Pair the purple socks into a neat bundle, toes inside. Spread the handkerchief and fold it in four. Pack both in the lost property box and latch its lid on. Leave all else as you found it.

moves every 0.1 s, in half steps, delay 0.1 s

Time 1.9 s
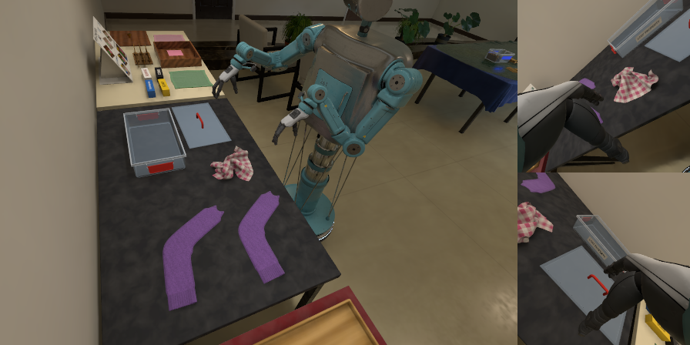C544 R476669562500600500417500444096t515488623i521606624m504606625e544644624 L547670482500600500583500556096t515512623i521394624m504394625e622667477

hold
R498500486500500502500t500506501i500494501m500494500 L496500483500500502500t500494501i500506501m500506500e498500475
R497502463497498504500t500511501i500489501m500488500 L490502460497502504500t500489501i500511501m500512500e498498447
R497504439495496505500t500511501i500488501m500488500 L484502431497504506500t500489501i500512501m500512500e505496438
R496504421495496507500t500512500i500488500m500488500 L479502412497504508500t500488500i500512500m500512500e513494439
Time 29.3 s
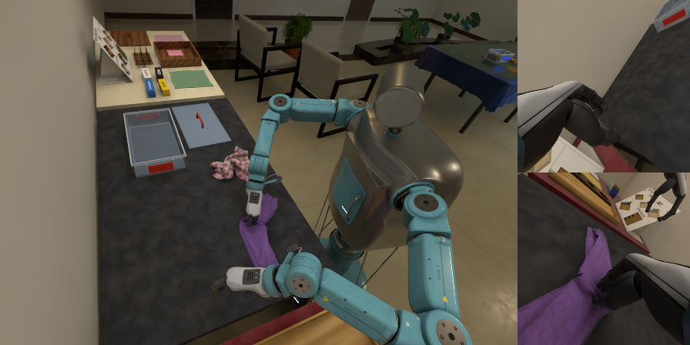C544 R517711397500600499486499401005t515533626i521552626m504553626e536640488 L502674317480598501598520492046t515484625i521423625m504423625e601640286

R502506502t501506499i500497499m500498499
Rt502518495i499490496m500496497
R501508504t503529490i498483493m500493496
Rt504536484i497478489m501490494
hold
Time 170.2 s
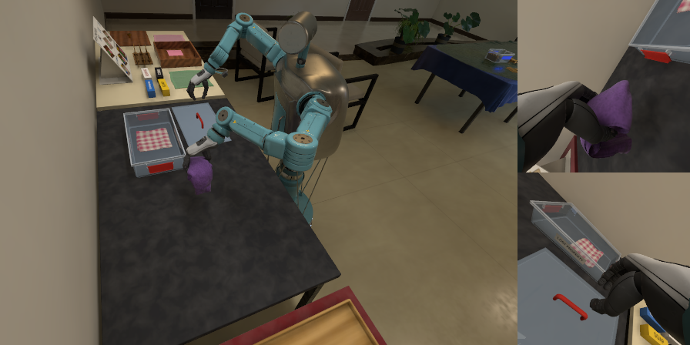C544 R442673555497600499410496457030t515524624i521569625m504570625e490607633 L459673425503596471593508535026t515475624i521434625m504434625e538621401

L466494525
L484498510500498502500
hold
hold
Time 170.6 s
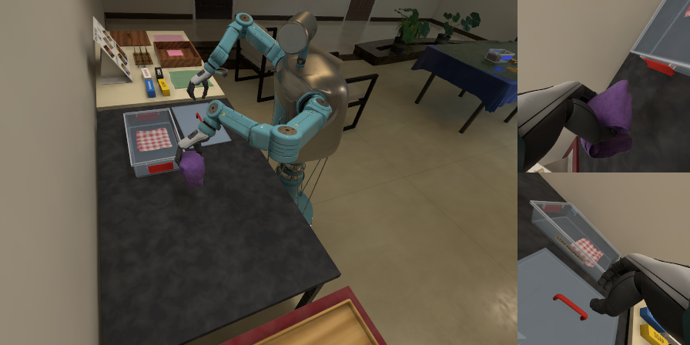C544 R442673555497600499410496457030t515524624i521569625m504570625e490607633 L454673428503595470592509538026t515475624i521434625m504434625e531620404

hold
hold
hold
hold
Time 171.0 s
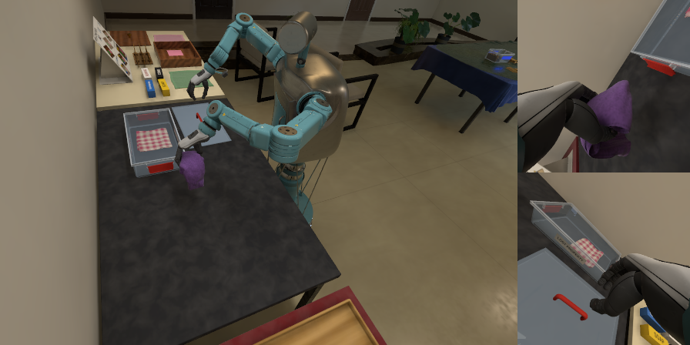C544 R442673555497600499410496457030t515524624i521569625m504570625e490607633 L454673428503595470592509538026t515475624i521434625m504434625e532620404

hold
hold
hold
hold
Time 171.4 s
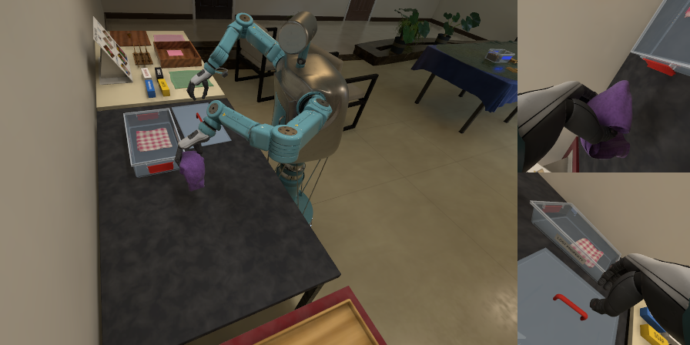C544 R442673555497600499410496457030t515524624i521569625m504570625e490607633 L454673428503595470592509538026t515475624i521434625m504434625e532620404

hold
hold
hold
hold
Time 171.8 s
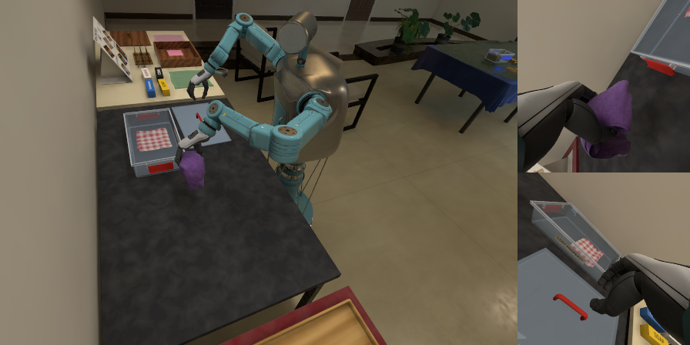C544 R442673555497600499410496457030t515524624i521569625m504570625e490607633 L454673428503595470592509538026t515475624i521434625m504434625e532620404

hold
hold
hold
hold
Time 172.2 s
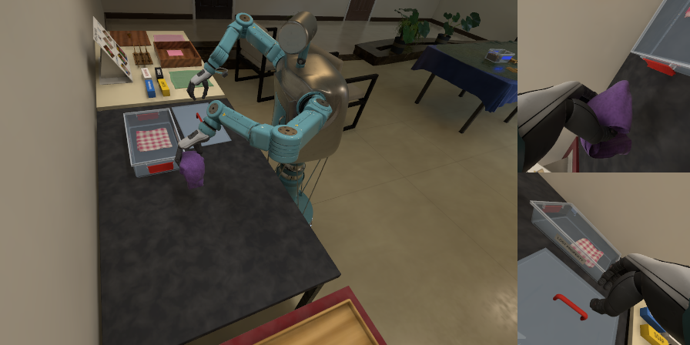C544 R442673555497600499410496457030t515524624i521569625m504570625e490607633 L454673428503595470592509538026t515475624i521434625m504434625e532620404

hold
hold
L484492514502500500500e484486512
L465484529506500503500
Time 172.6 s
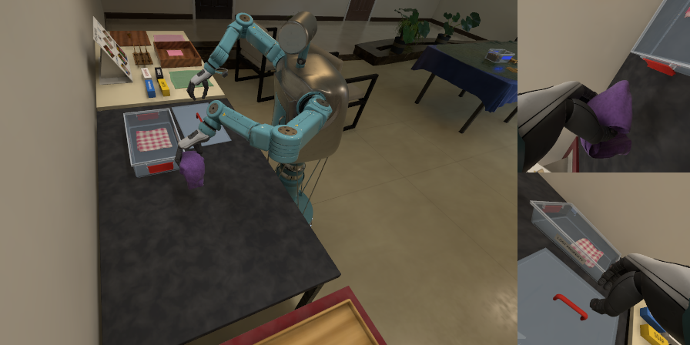C544 R442673555497600499410496457030t515524624i521569625m504570625e490607633 L453672429503595470592509538026t515475624i521434625m504434625e530619405

L449476545509500505500
L442476552513500506500
L435474557513500506500
L432478563513500506500
